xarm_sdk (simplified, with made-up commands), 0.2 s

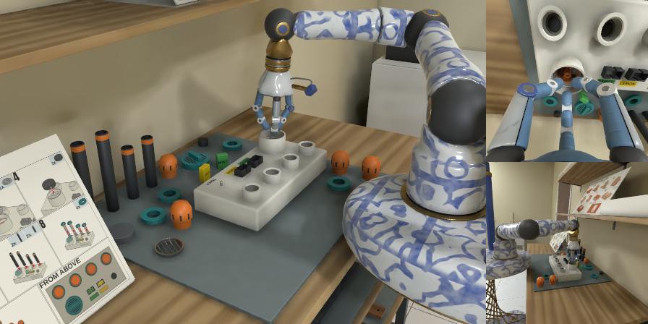R 508 -135 948, 8 -1 -100, 42 91 3, 16, tips 0 -15 147, 15 8 146, -15 8 147. Base. Camera -78 880 1433, 50 -74 -45, -84 -55 -2
arm.set_servo_cartesian([508.2, -135.2, 948.2, 178.4, 4.2, 154.8])
arm.set_gripper_position(99)
arm.move_thumb(0.0, -15.1, 146.5)
arm.move_index(14.6, 8.5, 146.1)
arm.move_middle(-14.6, 8.2, 146.9)
base.move(0.0, 0.0, 0.0)

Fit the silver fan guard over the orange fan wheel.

arm.set_servo_cartesian([508.3, -135.2, 950.0, 178.4, 4.1, 154.8])
arm.set_gripper_position(187)
arm.move_thumb(0.0, -23.4, 146.5)
arm.move_index(20.6, 11.5, 146.1)
arm.move_middle(-20.7, 11.9, 146.9)
base.move(0.1, 0.0, 0.0)
